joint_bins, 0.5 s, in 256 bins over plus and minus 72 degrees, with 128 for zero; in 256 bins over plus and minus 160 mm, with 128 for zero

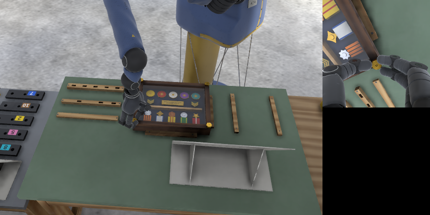R joints 57 131 -81 110 -68 13 154, 133 -897 65, 0 0 -100, 16 -99 0, 14, tips 0 -21 158, 15 11 158, -15 19 161. Torso joints 631. Base. Camera 735 -1365 1094, -43 46 -78, 72 69 1

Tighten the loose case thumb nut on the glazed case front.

123 132 140 128 121 136 127 110 128 109 141 128 154 142 128 148 141 128 128 128 128
